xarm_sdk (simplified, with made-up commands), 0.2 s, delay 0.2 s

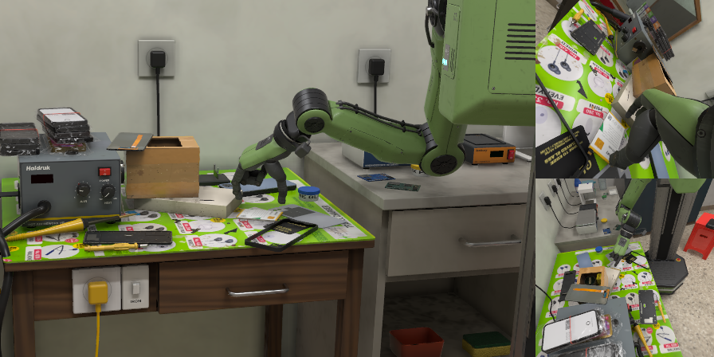R 403 -349 45, -8 -33 -94, 97 -24 0, 48, tips 15 3 124, 15 90 125, 6 44 75, -10 40 66. Camera 462 1363 527, -4 -97 -25, -100 3 3
arm.set_servo_cartesian([402.6, -349.1, 44.9, 179.9, 19.9, 75.8])
arm.set_gripper_position(428)
arm.move_thumb(14.7, 3.4, 124.2)
arm.move_index(14.9, 89.8, 125.0)
arm.move_middle(6.5, 43.6, 74.6)
arm.move_ring(-10.0, 40.0, 66.1)

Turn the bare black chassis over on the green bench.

arm.set_servo_cartesian([402.9, -350.8, 45.6, 180.0, 20.0, 75.9])
arm.set_gripper_position(431)
arm.move_thumb(14.8, 3.0, 124.2)
arm.move_index(14.9, 90.0, 124.9)
arm.move_middle(6.5, 43.6, 74.7)
arm.move_ring(-10.1, 40.2, 65.7)
